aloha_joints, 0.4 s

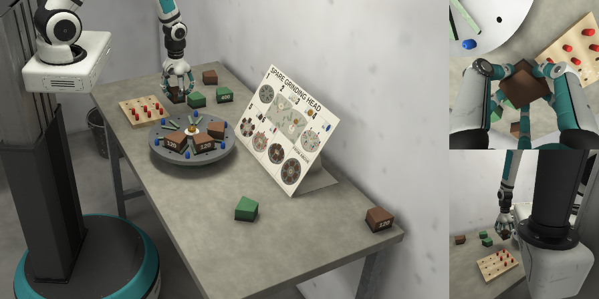R joints -37 35 126 2 19 -77, 383 249 132, 0 1 -100, -39 92 1, 57, tips 0 -38 147, 32 -11 146, 20 30 146, -19 30 146, -33 -11 146. Torso joints 822. Base. Camera 629 -1442 1082, -3 81 -58, 100 5 2
[-0.647, 0.617, 2.191, 0.031, 0.329, -1.350, 0.36, 0.000, -0.038, 0.147, 0.032, -0.011, 0.146, 0.020, 0.030, 0.146, -0.019, 0.030, 0.146, -0.033, -0.011, 0.146, 0.822, 0.000, 0.000, 0.000]

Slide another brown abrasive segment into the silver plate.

[-0.433, 0.551, 2.295, 0.019, 0.299, -1.652, 0.27, 0.000, -0.022, 0.140, 0.013, -0.004, 0.138, 0.015, 0.011, 0.139, -0.014, 0.010, 0.138, -0.014, -0.004, 0.137, 0.822, 0.000, 0.000, 0.000]
